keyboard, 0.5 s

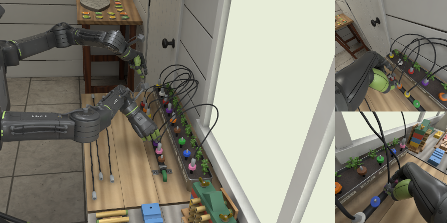R 30 867 1197, 39 88 27, 58 -1 -81, 0, tips 21 37 124, 17 58 125, 7 45 62, -11 43 56, -22 42 51. L -38 717 1443, 44 89 -11, -21 -2 -98, 16, tips 15 -25 124, 15 -68 125, 7 -44 74, -10 -40 66, -22 -39 59. Base. Camera 936, 5 53 85, 100 -9 0

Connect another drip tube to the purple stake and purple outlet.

R> d1 r17 thumb 1 -35 17 index -6 35 19 L> a26 f17 w18 i7 e7 j7 x8 thumb 1 -8 -1 index 1 9 -1 little 1 0 -1
